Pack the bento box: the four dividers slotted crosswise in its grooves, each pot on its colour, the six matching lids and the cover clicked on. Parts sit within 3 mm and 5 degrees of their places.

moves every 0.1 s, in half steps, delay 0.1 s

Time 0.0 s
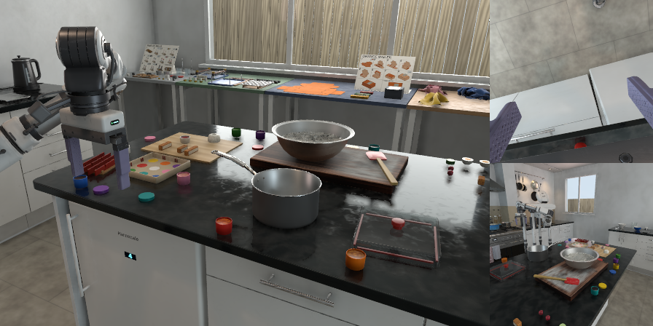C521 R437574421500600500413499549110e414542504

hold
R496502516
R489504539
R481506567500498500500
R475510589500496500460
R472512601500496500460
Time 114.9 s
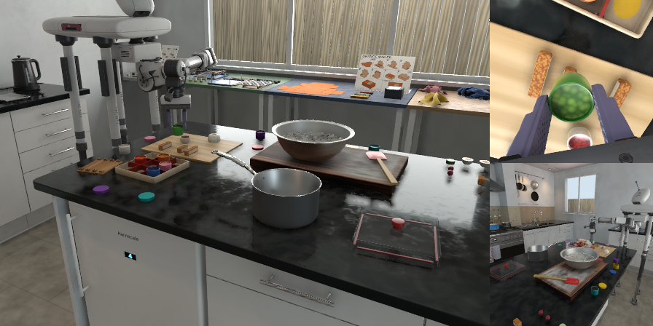C521 R433612634500600501401500490042e454554722

R430508415500492500500
R430510415498492501500
R430512415498492499500
R430514415499492498500
R430518415500492500500
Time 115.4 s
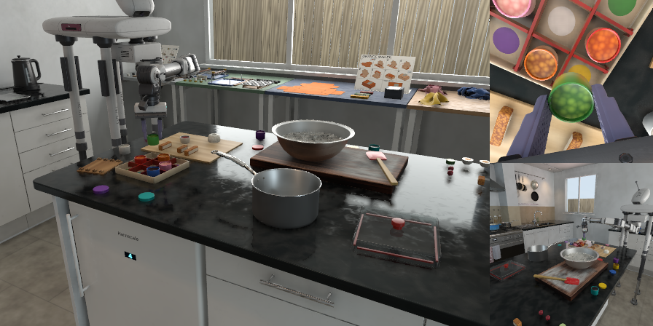C521 R413614611500600501402500482042e435559698

R436518419498494501500
R445520429498494499500
R463526453499496498500
R480532477
R497522490500498500500
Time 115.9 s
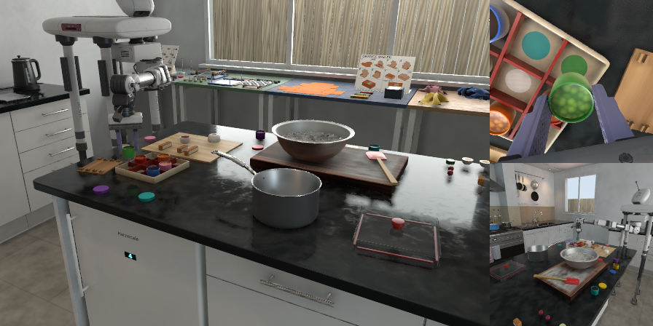C521 R397619592500600501403500476042e408568681

R501508498
hold
hold
R502524499498500499500
R502548501
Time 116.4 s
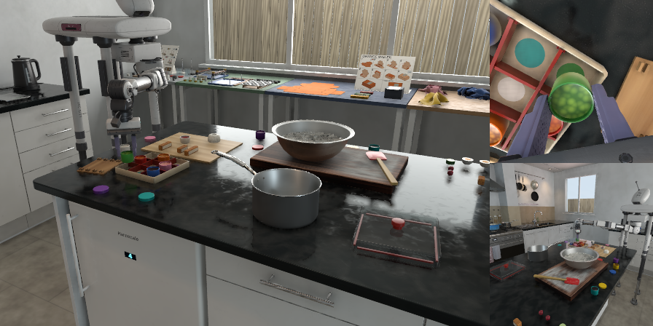C521 R396622591500600501403500475042e406570680

R502548501
R500532500500500500520
R498516501
R500506500
hold
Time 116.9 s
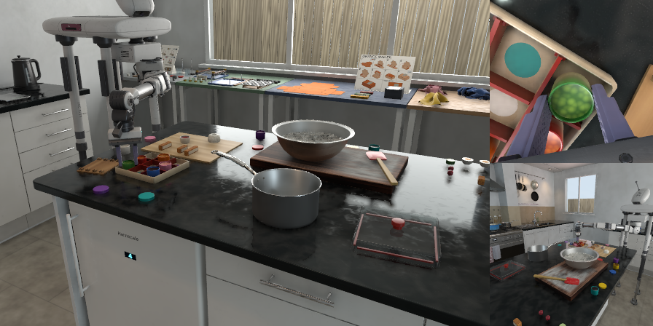C521 R397632591501600500403501475042e409574681

hold
R500500500
hold
hold
R500478500
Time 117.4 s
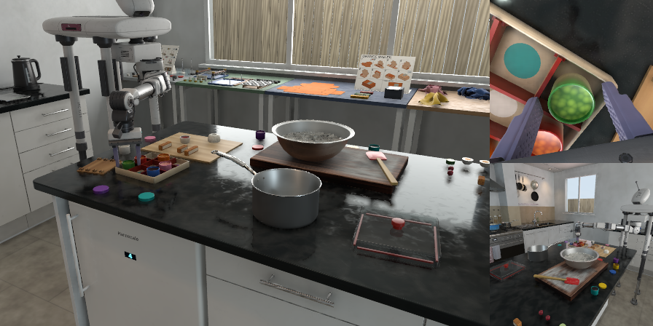C521 R397632591501600500403501475062e409574680

R499458502
R495452512500502500500
R489460526
R482468550500502500500
R472474573500504500500
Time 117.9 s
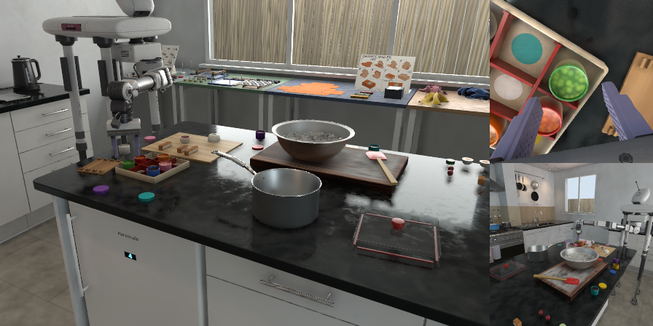C521 R395623594501600500403501476062e412569683

R466480588501504502500
R464484595501504502500
R464490595501504502500
R464496595501504502500
R464502593
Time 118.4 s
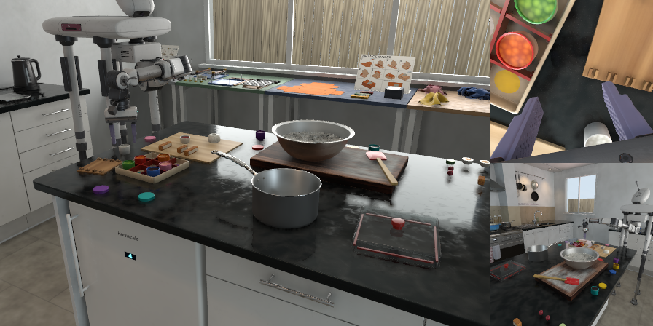C521 R387619616501600499402501480062e431558696

R464504588502502501500e538494534
R472506571502504501500e532516522
R480508552e523516514
R490506528e511508507
hold
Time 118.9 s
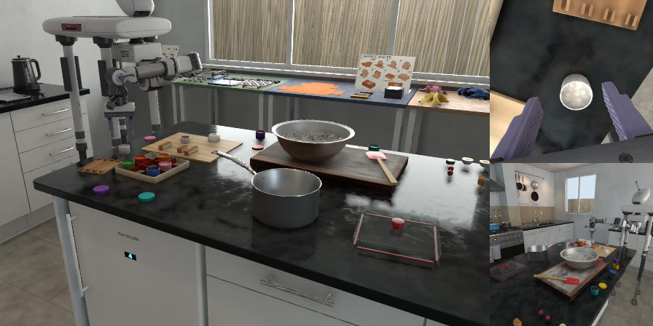C521 R379620637500600500402500482062e441557704

R498500501
R499500498500500500500
R498504501
R497518509
R496534516
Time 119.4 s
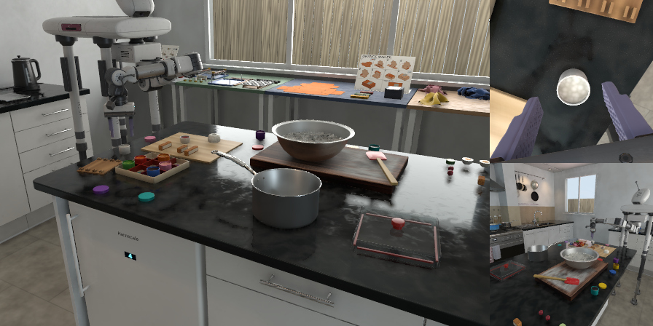C521 R379620638500600500402500482062e441558704

R496546516
R497550511
R499544504
R501532502
R500518500
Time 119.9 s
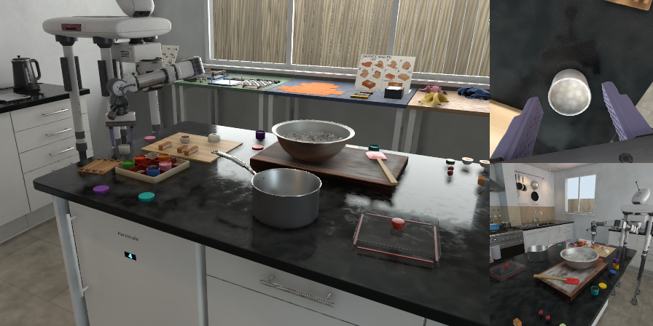C521 R378632642500600500402500482062e443562704

hold
hold
R500500500500500500476
hold
hold
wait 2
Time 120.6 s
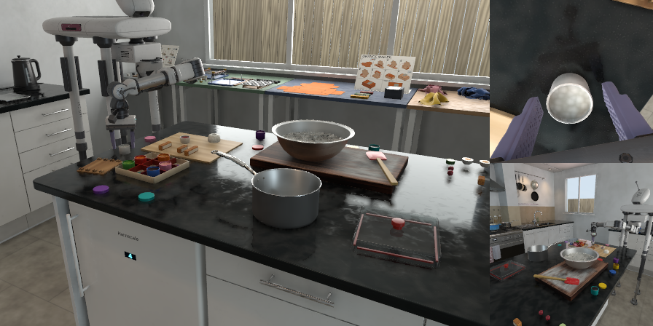C521 R378634642500600500402500482057e443563704

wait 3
R500500500500500500495
hold
hold
R500478500
R502456499
R506440494500498500500
